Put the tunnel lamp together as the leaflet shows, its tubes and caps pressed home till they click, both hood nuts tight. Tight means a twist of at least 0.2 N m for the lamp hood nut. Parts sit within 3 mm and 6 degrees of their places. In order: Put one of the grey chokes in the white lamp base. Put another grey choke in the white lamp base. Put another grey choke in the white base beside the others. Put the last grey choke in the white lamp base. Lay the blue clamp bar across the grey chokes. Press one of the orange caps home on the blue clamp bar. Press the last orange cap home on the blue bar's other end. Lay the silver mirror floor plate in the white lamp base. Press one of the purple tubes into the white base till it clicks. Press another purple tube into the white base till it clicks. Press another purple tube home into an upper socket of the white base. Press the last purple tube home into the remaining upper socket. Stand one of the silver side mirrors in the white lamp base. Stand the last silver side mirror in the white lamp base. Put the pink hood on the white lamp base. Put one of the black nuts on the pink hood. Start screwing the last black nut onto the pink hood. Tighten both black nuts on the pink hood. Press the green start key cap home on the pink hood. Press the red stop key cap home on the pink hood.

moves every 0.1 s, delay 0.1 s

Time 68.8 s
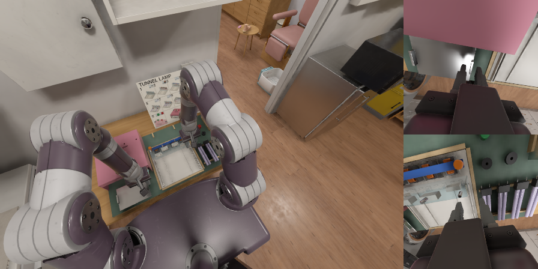C558 R489685350500600499589501545040e500563326 L431693297500600499589501545023e433566289

R525518510 L500499499
R514511505
R506505502
hold
R501500499500500500500
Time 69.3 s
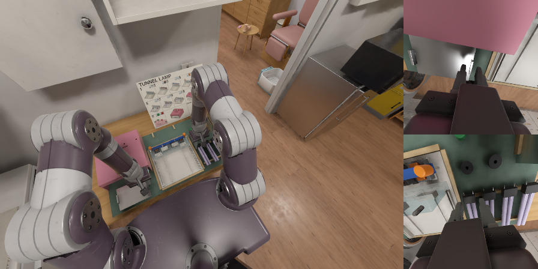C558 R498692355500600499589500545040e506569334 L431693297500600499589501545023e433566289

hold
hold
hold
hold
R499499498 L501500499
hold
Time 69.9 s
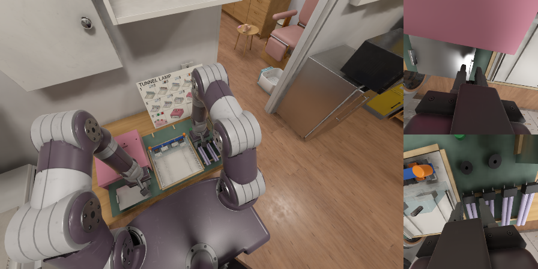C558 R498692355500600499589500545040e506569334 L431693297500600499589501545023e433566289

hold
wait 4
L501505499
L501510498
L501513498
L501512498
